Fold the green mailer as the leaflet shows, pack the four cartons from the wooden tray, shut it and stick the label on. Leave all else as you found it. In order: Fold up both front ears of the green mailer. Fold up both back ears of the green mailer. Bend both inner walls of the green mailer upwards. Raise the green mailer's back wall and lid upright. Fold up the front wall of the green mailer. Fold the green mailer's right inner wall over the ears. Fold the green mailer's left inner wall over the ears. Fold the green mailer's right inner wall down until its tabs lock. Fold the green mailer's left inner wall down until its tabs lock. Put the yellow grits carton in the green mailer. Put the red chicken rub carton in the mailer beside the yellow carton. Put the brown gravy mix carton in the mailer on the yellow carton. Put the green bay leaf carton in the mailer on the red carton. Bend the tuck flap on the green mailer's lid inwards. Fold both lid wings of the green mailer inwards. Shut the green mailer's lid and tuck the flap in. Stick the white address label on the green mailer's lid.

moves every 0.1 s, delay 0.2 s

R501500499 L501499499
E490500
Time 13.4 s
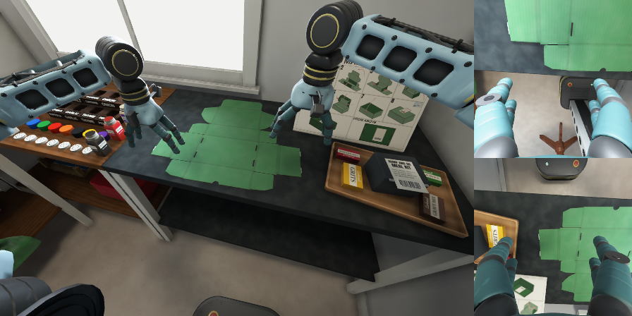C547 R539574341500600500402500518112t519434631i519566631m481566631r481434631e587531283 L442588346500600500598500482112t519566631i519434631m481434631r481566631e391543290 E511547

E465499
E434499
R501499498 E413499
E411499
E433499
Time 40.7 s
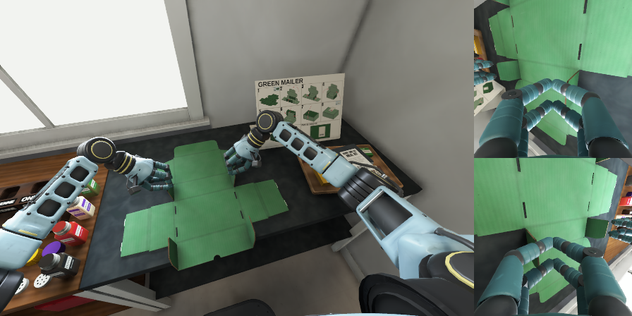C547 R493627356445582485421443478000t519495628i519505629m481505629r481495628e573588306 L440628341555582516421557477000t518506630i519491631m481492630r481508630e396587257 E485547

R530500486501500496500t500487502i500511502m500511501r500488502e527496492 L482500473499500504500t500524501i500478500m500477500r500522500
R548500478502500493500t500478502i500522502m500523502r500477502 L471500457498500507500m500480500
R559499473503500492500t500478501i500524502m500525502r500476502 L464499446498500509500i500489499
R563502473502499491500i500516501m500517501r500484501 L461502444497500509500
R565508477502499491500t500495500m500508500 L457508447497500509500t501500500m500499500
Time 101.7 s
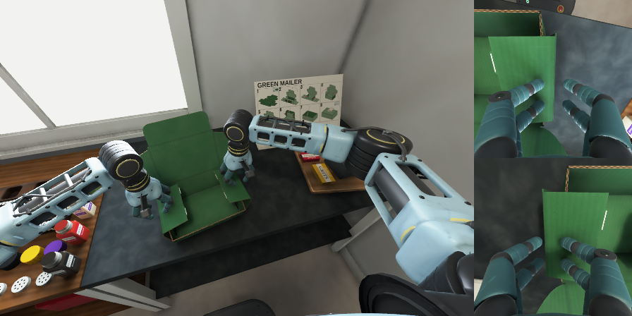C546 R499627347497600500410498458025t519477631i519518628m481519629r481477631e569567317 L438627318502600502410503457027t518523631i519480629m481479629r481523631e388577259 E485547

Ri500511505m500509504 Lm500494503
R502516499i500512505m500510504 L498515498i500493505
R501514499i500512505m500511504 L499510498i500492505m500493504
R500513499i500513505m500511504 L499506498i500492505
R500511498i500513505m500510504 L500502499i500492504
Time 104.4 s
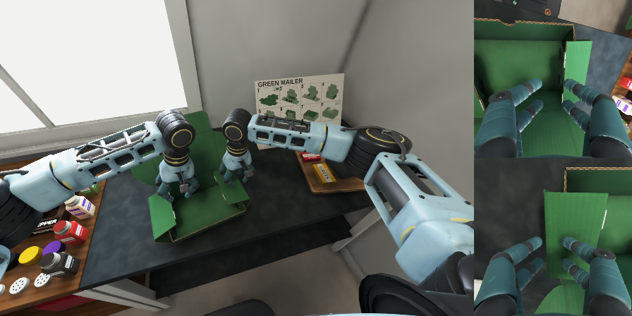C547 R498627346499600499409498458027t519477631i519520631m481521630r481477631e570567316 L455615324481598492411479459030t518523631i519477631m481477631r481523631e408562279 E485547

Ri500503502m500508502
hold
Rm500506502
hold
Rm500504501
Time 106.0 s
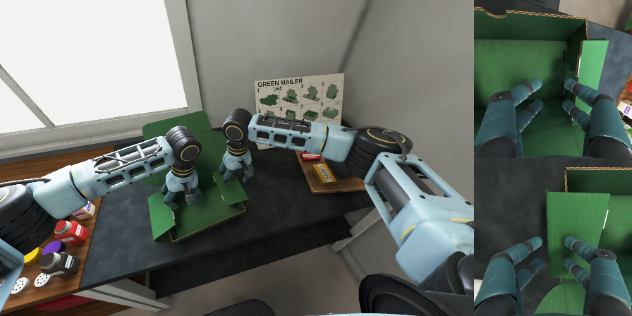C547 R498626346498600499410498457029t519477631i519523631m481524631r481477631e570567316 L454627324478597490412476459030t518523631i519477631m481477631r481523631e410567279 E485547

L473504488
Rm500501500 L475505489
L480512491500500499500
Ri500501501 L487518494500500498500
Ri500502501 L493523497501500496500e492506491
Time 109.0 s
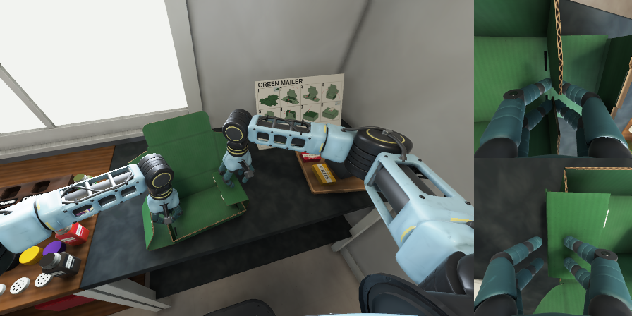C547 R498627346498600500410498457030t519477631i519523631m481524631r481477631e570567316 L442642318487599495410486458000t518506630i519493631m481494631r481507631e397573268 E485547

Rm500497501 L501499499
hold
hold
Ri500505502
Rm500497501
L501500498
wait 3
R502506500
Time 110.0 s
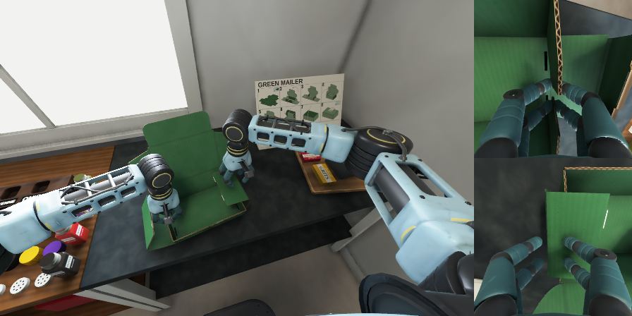C547 R498627346498600500410498457029t519477631i519522631m481524631r481477631e570567316 L442642318487599495410486458000t518506630i519493630m481494630r481507631e397573268 E485547

R502502499 L501501500
R502501499m500496500 L502503500
R502501499i500506501 L502506500
Ri500505501m500498499 L502509500
Rm500501499 L501512500
Ri500502500m500502499 L501515500
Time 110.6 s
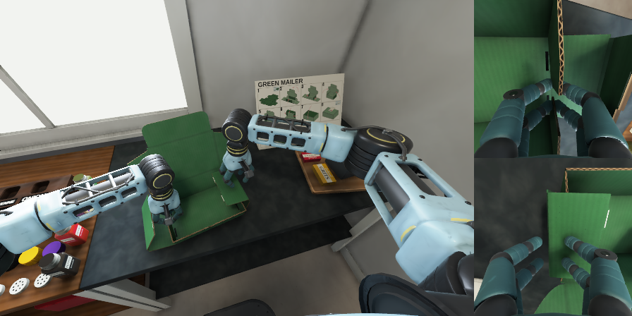C547 R499626345499600500410499457032t519477631i519525632m481521632r481477631e570567316 L443643318487599495410486458000t518506630i519493630m481494630r481507630e397573267 E485547

Ri500501500m500502500 L500517499
Ri500499500m500502500 L500520499
L500522499
Ri500498499 L500524499
Ri500498499 L500524499
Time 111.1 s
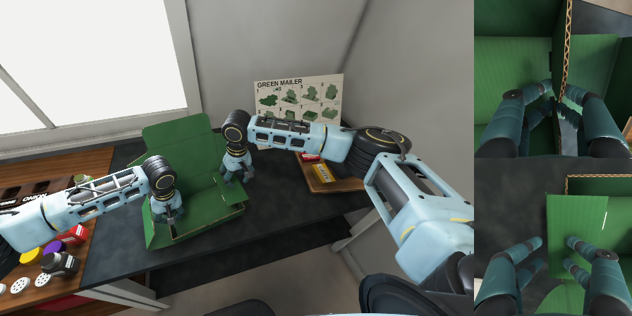C547 R499627346500600500410500457033t519477631i519526632m481523631r481477631e569567317 L443644319487599495410487458000t517506629i519494630m481496629r481508630e397574269 E485547

Ri500498499 L499520499
hold
Ri500499500
hold
hold
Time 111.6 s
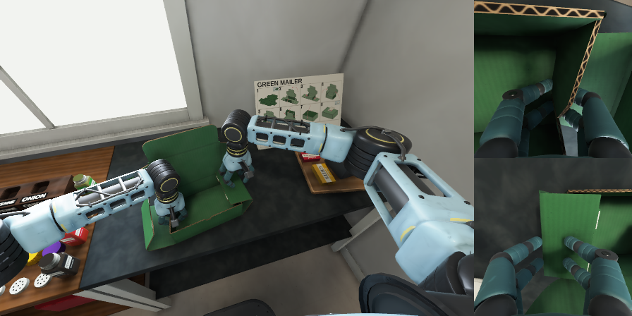C547 R499627346500600500410500457031t519477631i519524631m481523631r481477631e569567316 L444648319487599495410486458000t516506630i519494629m481496629r481508630e399576269 E485547

hold
hold
R498500500
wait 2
R501487496500501500500t500490500i500510500m500510500r500490500
R504476494500501501500
R506474495497501507500
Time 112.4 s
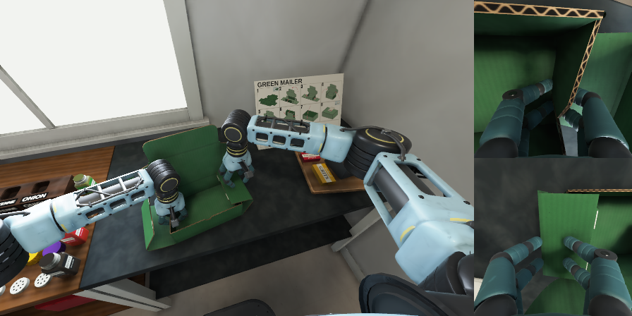C547 R498627346500600500410500457030t519477631i519523631m481524631r481477631e569567316 L444648319488599495410487458000t516506630i519494629m481496629r481508630e399576269 E485547

R506480498494501514500
R506488501491500519500
R506492503489500522500
R505493503489500523500
R505494504489500524500
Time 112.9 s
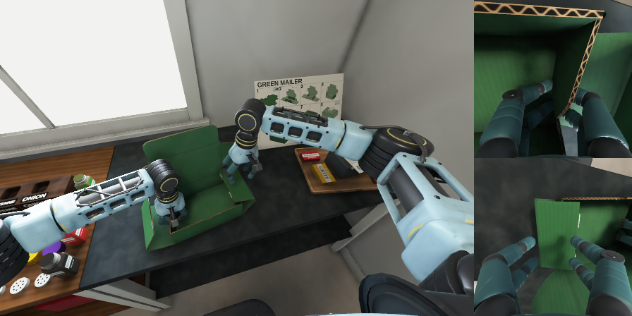C547 R501619344485599494410484459049t519467631i519533631m481533631r481468631e576566315 L444648319488599495410487458000t516506630i519494629m481496629r481508630e399576269 E485547

R507497504489500524500
R510502506489500524500
R515510507490500524500
R519518510490500524500
R522523510490501524500
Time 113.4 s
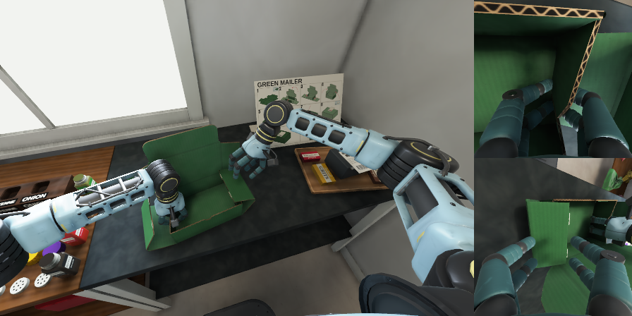C547 R503617346454586479422449464049t519467631i519533631m481533631r481467631e586570309 L444648319488599495410487458000t516506630i519494629m481496629r481508630e399576269 E485547

R522524511490501522500
R516518507493501516500
R508510504
Re500500500
hold
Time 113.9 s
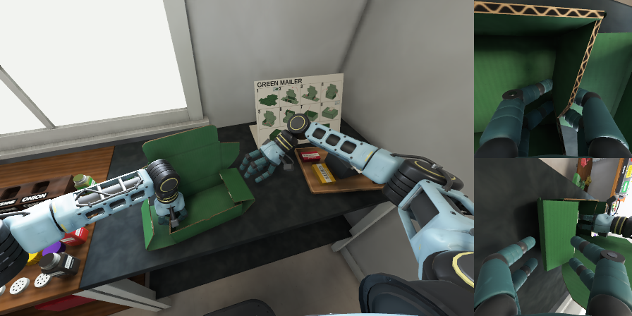C547 R511625349431566469440425473049t519467631i519533631m481533631r481467631e590578303 L444648319488599495410487458000t516506630i519494629m481496629r481508630e399576269 E485547

hold
R499500500500500500500
R499500500
hold
hold
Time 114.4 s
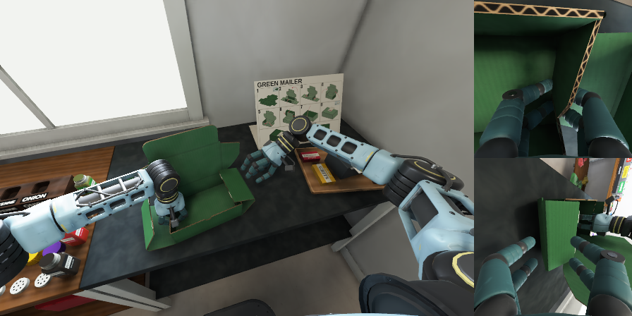C547 R511626349430564469442423473049t519467631i519533631m481533631r481467631e590578303 L444648319488599495410487458000t516506630i519494629m481496629r481508630e399576269 E485547

R492507496
R485514494
R480520491
R478522491
R478522490
R478520490
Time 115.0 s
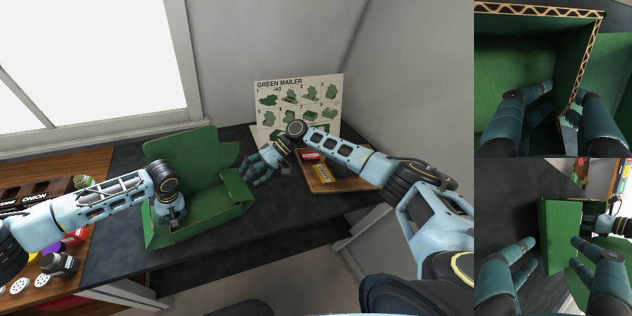C547 R508629348430564469442423473049t519467631i519533631m481533631r481467631e589579303 L444648319488599495410487458000t516506630i519494629m481496629r481508630e399576269 E485547

R478510490500500499500
R479499491501500498500
R485494494
R491495496
hold
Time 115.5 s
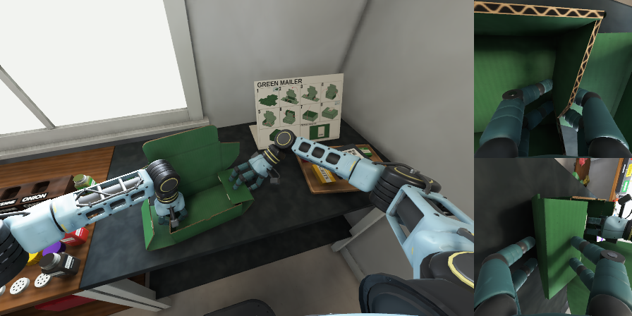C547 R500635344430565469441424473049t519467631i519533631m481533631r481467631e585583304 L444648319488599495410487458000t516506630i519494629m481496629r481508630e399576269 E485547

hold
hold
R496499499501500498500t500506500i500495500m500494500r500506500
R495499498501500496500t500510500m500490500r500510500
R493499497502500495500t500499500i500495500m500495500r500505500
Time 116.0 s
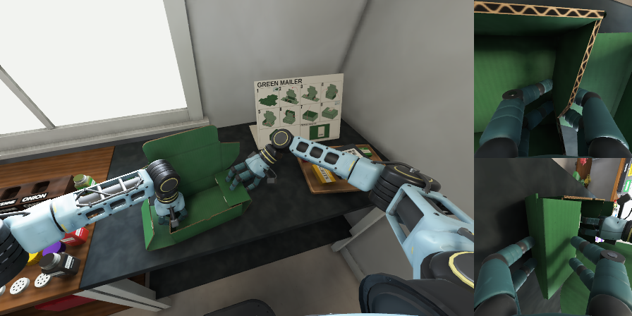C547 R498634343431566469440424473050t519467631i519533631m481533631r481467631e585583304 L444648319488599495410487458000t516506630i519494629m481496629r481508630e399576269 E485547

R492499497502500494500i500495500m500495500r500505500
R492499497503500493500i500495500m500497500r500501500
R492498497504500492500t500506500i500494499m500494499r500507499
R492498497504500492500t500509499i500493498m500493498r500509498
R492499497504500490500m500494498e495490508
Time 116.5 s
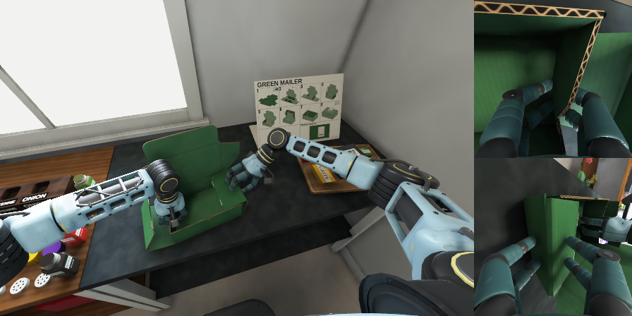C547 R497634343435571471436429471042t519468631i519526631m481525631r481473631e584581305 L444648319488599495410487458000t516506630i519494629m481496629r481508630e399576269 E485547

R492500497505500487500t500506499i500494499m500493499r500509498
R492502498507500484500m500494499r500509498
R491503499509500481500
R491503500510499479500m500497499
R490504500510500479500i500499500m500498500
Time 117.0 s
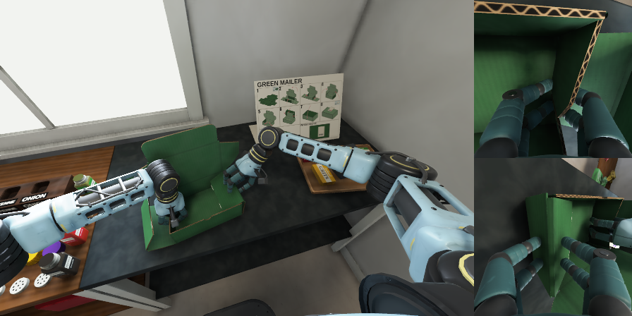C547 R494634342447581476426442467026t519476630i519519630m481518630r481477630e582577308 L444648319487599495410487458000t516506630i519494629m481496629r481508630e398576269 E485547

R492505500509500479500m500499500r500508498
R493506500508500481500r500507498
R495508500509500482500
R496510501512501486500r500508498
R497512501515502489500i500499500m500498500r500508498
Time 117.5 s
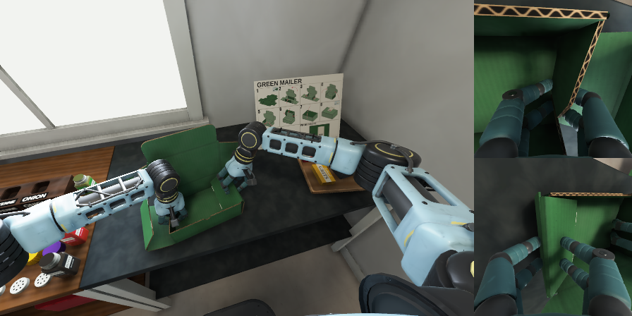C547 R493635342471595487414469460025t519476630i519518629m481517629r481478631e574573313 L444648320487599495410487458000t516506630i519494629m481496629r481508630e398576269 E485547

R499514502519502493500
R500516502522502495500
R501518503525502496500e506501498
R501519504526502497500
R502519505526502500500
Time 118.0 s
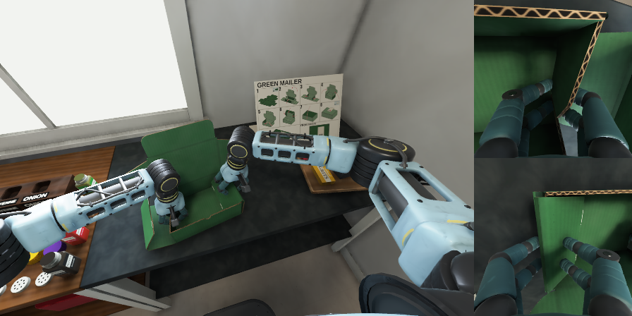C546 R492635343483598508410488458030t519477630i519522628m481518629r481477631e573571315 L444648321488599496410487458000t516506629i519494629m481496629r481508630e399576270 E485547

R502519506525502503500
R503518506525501506500
R503517507525501507500
R503516507524501507500
R503516507523501506500m500498500
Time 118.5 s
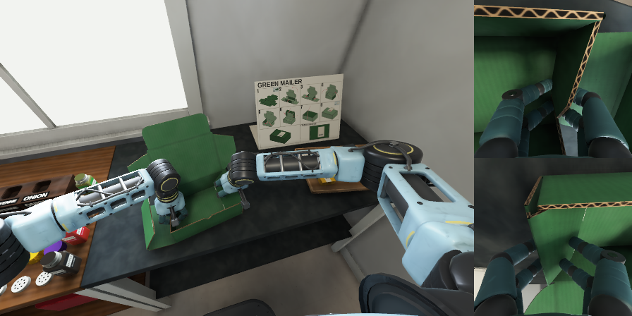C546 R492637344479589540409497459035t519478630i519530629m481517629r481480630e578573313 L444648321488599496410487458000t516506629i519494629m481496629r481508630e399576271 E485547

R504517508518500502500
R504517508512500498500
R501513507507500497500t500502500i500487499m500497500r500504499
Rt500498501i500502502m500508502r500493502
R500501499i500505502m500510502
